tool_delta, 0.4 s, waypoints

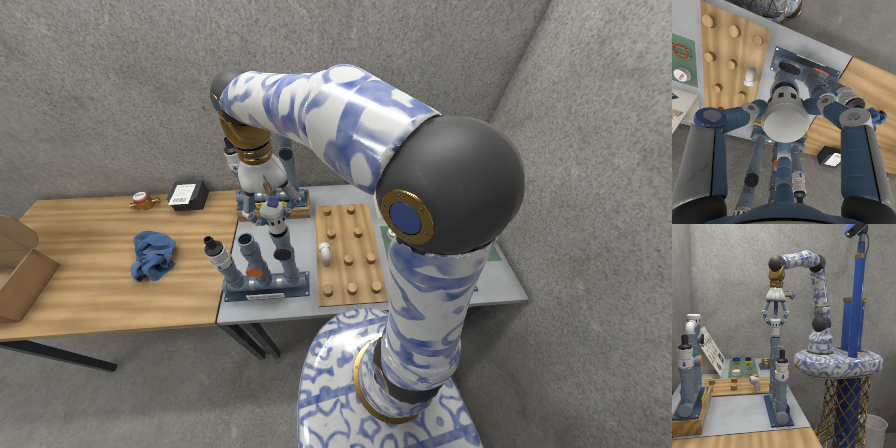R -141 421 372, 0 100 1, -99 0 11, 46, tips 0 -29 145, 28 16 146, -27 16 146. Base. Camera 796, 0 78 62, 100 0 0

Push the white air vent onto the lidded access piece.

R500500524500499500485t500534481i458475469m542475469 B500500500
